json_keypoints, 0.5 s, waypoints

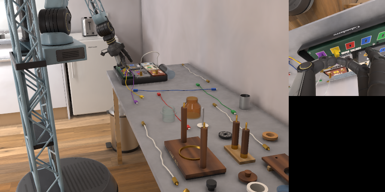R 511 223 88, 39 -8 -92, 52 84 15, 0, tips 0 -11 159, 30 95 176, 0 7 161, -30 95 176. Base. Camera -250 -1659 599, 41 85 -33, 90 -44 -3
{"arm": {"points": [463.4, 232.4, 197.9, 505.3, 214.1, 86.5, 515.8, 230.9, 89.5], "thumb": [0.0, -11.5, 158.7], "index": [30.3, 94.6, 176.2], "middle": [0.0, 6.9, 161.4], "ring": [-30.3, 95.0, 176.0]}, "base": [0.0, 0.0, 0.000]}

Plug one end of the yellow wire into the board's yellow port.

{"arm": {"points": [462.3, 221.3, 194.0, 507.6, 212.7, 82.7, 513.7, 231.5, 85.6], "thumb": [0.0, -8.5, 156.7], "index": [30.3, 105.2, 170.6], "middle": [0.0, -0.1, 157.4], "ring": [-30.3, 105.3, 170.3]}, "base": [0.1, 0.0, 0.000]}
